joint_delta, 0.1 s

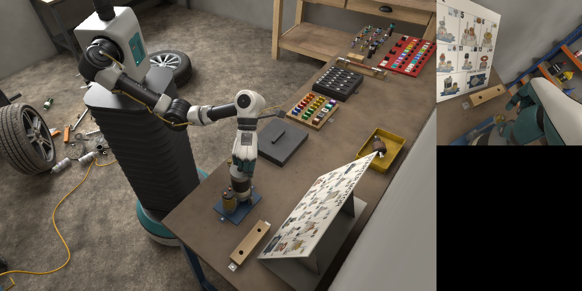R joints 47 0 65 -45 -102 71, 577 -356 214, 1 -12 -99, 9 -99 12, 13, tips 17 27 124, 16 65 125, 6 44 73, -10 40 65, -21 38 58. Torso joints 441. Base. Camera 684 -927 970, -23 64 -73, 97 24 -10

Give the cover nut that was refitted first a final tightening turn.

R516500506496484484499t499501500i500500500m500500500r500500500l500501501 B500500500
